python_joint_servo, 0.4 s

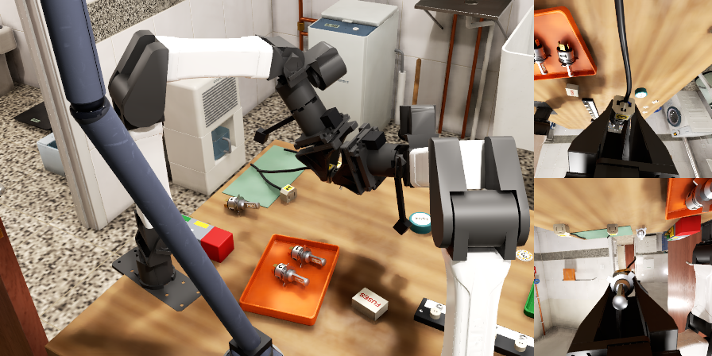R joints 40 17 108 -9 43 -28, 372 102 141, 0 95 -30, -99 -4 -13, 32. L joints 22 1 102 55 65 -60, 370 138 138, 16 -51 -84, 99 10 13, 32. Camera -392 -417 779, 60 56 -57, 66 -75 -5
right.servo_j([0.692, 0.288, 1.893, -0.150, 0.749, -0.490])
right.gripper.move(0.032)
left.servo_j([0.377, 0.017, 1.776, 0.964, 1.142, -1.047])
left.gripper.move(0.032)

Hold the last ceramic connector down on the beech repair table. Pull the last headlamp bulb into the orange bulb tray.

right.servo_j([0.675, 0.320, 1.822, -0.064, 0.695, -0.544])
right.gripper.move(0.022)
left.servo_j([0.367, 0.058, 1.714, 1.039, 1.126, -1.170])
left.gripper.move(0.022)
